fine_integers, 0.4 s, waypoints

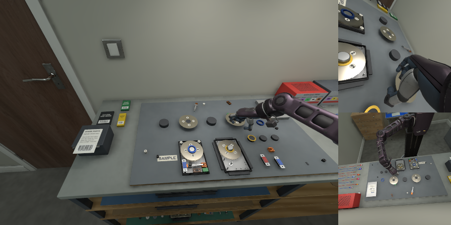R 537 -342 894, -1 1 -100, 69 72 0, 26, tips 13 12 91, 13 66 91, 5 37 62, -8 34 55, -18 33 49. Base. Camera 134 -8 1368, 73 -3 -68, -5 -100 0
53712,-34178,89431,-11687,-29061,-53,2647,1292,1215,9074,1317,6590,9119,537,3654,6221,-832,3372,5471,-1760,3297,4942,0,0,0

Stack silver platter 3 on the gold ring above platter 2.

58443,-37666,88513,-15582,-27304,19,2645,1303,1216,9113,1303,6594,9112,538,3659,6172,-837,3363,5501,-1775,3293,5022,0,-2,0
